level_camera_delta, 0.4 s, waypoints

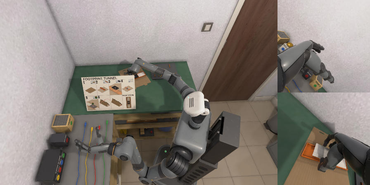R -102 1135 1085, -6 100 -1, -25 0 97, 26, tips 17 18 108, 27 76 109, 6 44 68, -13 41 60. L -287 802 341, -65 -5 76, 76 5 65, 96, tips 17 13 122, 29 -106 123, 6 -107 125, -18 -107 121. Base. Camera 2026, -1 79 61, 100 2 0

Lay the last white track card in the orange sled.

R476524497500496501485t500503499i500496499m500500500r500499501 L500500500500500500500 B500500500
